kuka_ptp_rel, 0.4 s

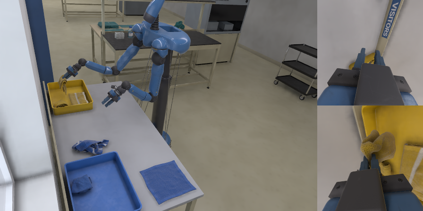R joints 8 30 84 7 -64 81, 764 -290 1007, 77 0 -64, -64 0 -77, 11. L joints 8 -3 132 7 -80 83, 537 257 1018, 77 0 -64, 64 0 77, 30. Torso joints 686. Base. Camera 950 1793 2045, -43 -73 -54, -89 44 11

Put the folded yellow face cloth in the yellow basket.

R: PTP_REL {A1 -0.28, A2 8.48, A3 -15.99, A4 -0.30, A5 5.39, A6 -0.37}
R: GRIP(6.7)
L: PTP_REL {A1 -0.02, A2 -0.03, A3 0.07, A4 -0.02, A5 -0.02, A6 0.01}
